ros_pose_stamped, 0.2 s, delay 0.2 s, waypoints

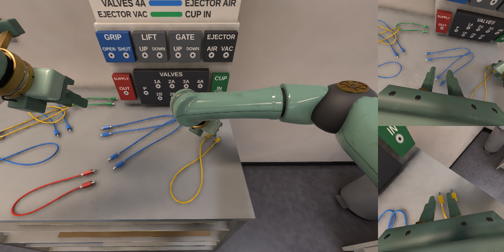R 568 -74 877, 45 -36 -82, -63 -78 0, 28. L 482 270 1058, 58 -5 -82, -10 -100 -1, 28. Base. Head 0 46. Camera 185 0 1286, 69 0 -72, 0 -100 0
right_pose: {position: {x: 0.5680, y: -0.0737, z: 0.8769}, orientation: {x: 0.899, y: -0.317, z: 0.284, w: 0.102}}
right_gripper: {position: 0.0277}
left_pose: {position: {x: 0.4824, y: 0.2698, z: 1.0582}, orientation: {x: 0.951, y: -0.048, z: 0.304, w: 0.012}}
left_gripper: {position: 0.0277}
base: {forward: 0.0000, left: 0.0000, turn_left: 0.000}
head: {pan: 0.000, tilt: 0.803}

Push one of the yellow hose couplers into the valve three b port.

right_pose: {position: {x: 0.5685, y: -0.0724, z: 0.8682}, orientation: {x: 0.900, y: -0.316, z: 0.283, w: 0.100}}
left_pose: {position: {x: 0.4814, y: 0.2699, z: 1.0591}, orientation: {x: 0.953, y: -0.045, z: 0.298, w: 0.013}}
base: {forward: 0.0002, left: 0.0001, turn_left: 0.001}
head: {pan: 0.000, tilt: 0.786}
